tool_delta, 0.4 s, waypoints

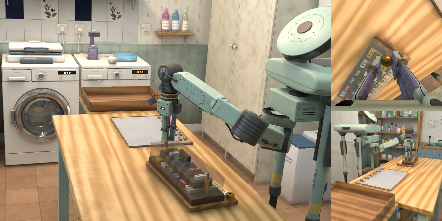R 39 583 1619, 0 100 0, 50 0 87, 24. Base. Camera 708, 2 28 96, 100 -6 0

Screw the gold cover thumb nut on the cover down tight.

R500501500499499606490
